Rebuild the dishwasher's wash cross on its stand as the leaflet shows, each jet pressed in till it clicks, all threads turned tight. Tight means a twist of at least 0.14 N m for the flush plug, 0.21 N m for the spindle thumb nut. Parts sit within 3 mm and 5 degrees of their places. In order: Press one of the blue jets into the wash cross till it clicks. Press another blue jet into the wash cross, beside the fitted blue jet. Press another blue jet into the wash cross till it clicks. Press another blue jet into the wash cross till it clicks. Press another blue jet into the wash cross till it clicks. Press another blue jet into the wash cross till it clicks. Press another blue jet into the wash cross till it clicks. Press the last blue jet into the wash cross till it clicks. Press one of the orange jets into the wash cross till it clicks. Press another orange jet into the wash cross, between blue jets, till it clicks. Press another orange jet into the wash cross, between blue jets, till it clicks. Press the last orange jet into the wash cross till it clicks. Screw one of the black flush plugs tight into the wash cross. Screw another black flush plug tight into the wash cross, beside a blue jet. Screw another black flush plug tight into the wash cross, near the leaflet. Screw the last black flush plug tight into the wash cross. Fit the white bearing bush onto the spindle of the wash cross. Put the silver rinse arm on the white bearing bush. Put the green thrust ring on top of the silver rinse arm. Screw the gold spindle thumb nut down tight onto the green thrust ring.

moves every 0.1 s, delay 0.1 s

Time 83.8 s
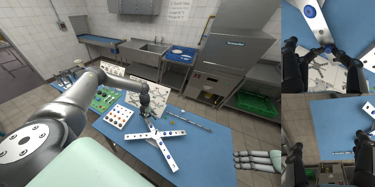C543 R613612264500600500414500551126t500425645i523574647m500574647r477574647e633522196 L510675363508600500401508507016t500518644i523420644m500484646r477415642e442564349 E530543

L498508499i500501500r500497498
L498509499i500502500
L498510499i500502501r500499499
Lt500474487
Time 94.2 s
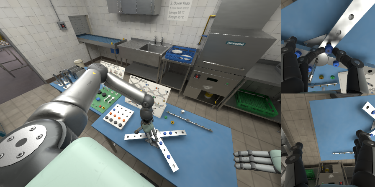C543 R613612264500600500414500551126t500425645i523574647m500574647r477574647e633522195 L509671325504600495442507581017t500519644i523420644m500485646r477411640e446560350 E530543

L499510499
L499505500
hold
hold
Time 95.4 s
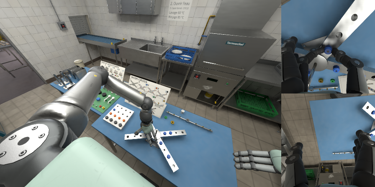C543 R613612264500600500414500551126t500425645i523574647m500574647r477574647e634522196 L509675325504600494442508581015t500517643i523421645m500484646r477416643e446564350 E530543

Lm500541474r500501501
L497507500500500500500
hold
Li500501500r500498498
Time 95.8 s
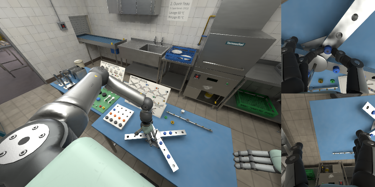C543 R613612264500600500414500551126t500425645i523574647m500574647r477574647e634522196 L509676326504600494442507581014t500516643i523422645m500484646r477416643e447565350 E530543

Lt500481492m500533483r500497498
L497504499t500493498i500499500m500512496r500499499
L497502499t500501500i500499500m500501500r500501501
L497499500m500501500
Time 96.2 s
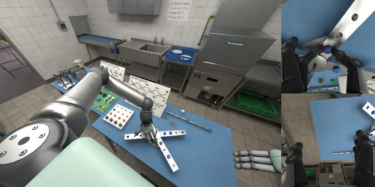C543 R613612264500600500414500551126t500425645i523574647m500574647r477574647e633522196 L509676325504600494442507581016t500516643i523422645m500483646r477415642e447564350 E530543

L498495499t500499500
L499491499t500499500
L500489498t500501501i500477485m500507498r500482487
L500492498t500495499i500480488m500514495r500484488
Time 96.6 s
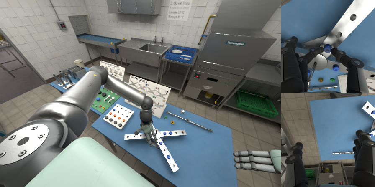C543 R613612264500600500414500551126t500425645i523574647m500574647r477574647e633522195 L509673325504600494442507581016t500517643i523421645m500483646r477415643e446563349 E530543

Lt500494499i500487492m500514495r500489492
L499500500501500500500t500503502i500492493m500497502r500492493
L499503500t500502503m500494504
L499505499t500499500i500496497m500502500r500496496
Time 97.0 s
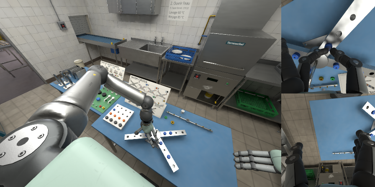C543 R613612264500600500414500551126t500425645i523574647m500574647r477574647e633522195 L509673325504600495442507581010t500516644i523400631m500489646r477401632e446563349 E530543

L499506499t500486495i500503503m500521490r500501500
Lt500501501i500499499m500498501r500497497
Lt500496499i500501500m500506498r500497497
Li500501500r500497497
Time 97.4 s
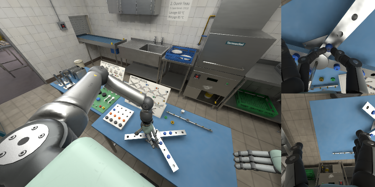C543 R613612264500600500414500551126t500425645i523574647m500574647r477574647e633522196 L510674325504600495442507581009t500515644i523400632m500489645r477403634e447564350 E530543

L498503500r500498499
Lt500497499i500499499m500505498
L498498499t500499500m500502500r500499499
L498491499t500501500m500500501
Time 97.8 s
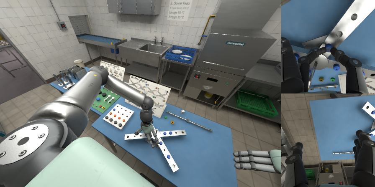C543 R613612264500600500414500551126t500425645i523574647m500574647r477574647e633522196 L510674325504600495442507581009t500515644i523405636m500488646r477402633e447564349 E530543

L498480499m500499500r500502502
L496473502t500504500i500495496m500495500r500499499e494482501
L485476512500498500500t500508500m500491500r500496497e481480500
L471484524500496500500t500511501m500489501r500495496
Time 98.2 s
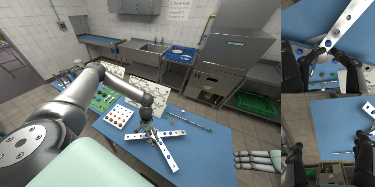C543 R613612264500600500414500551126t500425645i523574647m500574647r477574647e633522195 L508665326504600495442507581012t500516644i523404635m500486646r477403634e444559349 E530543

L462495532500495500500i500495496m500490501
L458503536500495500500r500498498
L456508537500494500500r500499499
L456508537500494500500e465498488
